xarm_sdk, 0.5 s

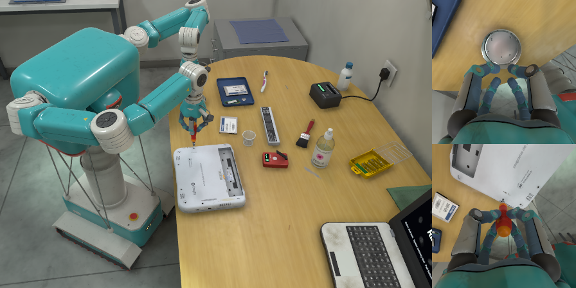R 478 16 880, -2 0 -100, -94 -34 2, 17, tips 0 -15 122, 14 0 122, 0 15 122, -16 0 122. L 313 290 841, 0 0 -100, 57 -82 0, 22, tips 0 18 123, 18 0 123, 0 -18 123, -18 0 123. Base. Camera 921 -764 1674, -30 65 -69, 90 44 3
right.set_servo_cartesian([477.5, 16.2, 880.1, 179.0, 0.3, -70.3])
right.set_gripper_position(114)
right.move_thumb(0.0, -15.5, 121.9)
right.move_index(14.4, 0.0, 122.3)
right.move_middle(0.0, 14.8, 122.2)
right.move_ring(-16.0, 0.0, 122.3)
left.set_servo_cartesian([313.4, 290.2, 840.6, -179.9, -0.1, 34.7])
left.set_gripper_position(147)
left.move_thumb(0.0, 17.7, 123.4)
left.move_index(17.8, 0.0, 122.9)
left.move_middle(0.0, -17.5, 123.4)
left.move_ring(-18.0, 0.0, 123.1)
base.move(0.0, 0.0, 0.0)

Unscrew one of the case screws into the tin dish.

right.set_servo_cartesian([477.9, 17.9, 880.1, 178.7, -0.4, -137.7])
right.set_gripper_position(13)
right.move_thumb(1.0, 15.5, 97.9)
right.move_index(-24.6, 5.0, 86.2)
right.move_middle(2.0, -25.3, 84.0)
right.move_ring(24.0, 5.0, 85.2)
left.set_servo_cartesian([313.3, 290.0, 840.1, -179.9, -0.1, 34.6])
left.move_thumb(0.0, 17.2, 123.5)
left.move_index(17.7, 0.0, 122.9)
left.move_middle(0.0, -17.8, 123.5)
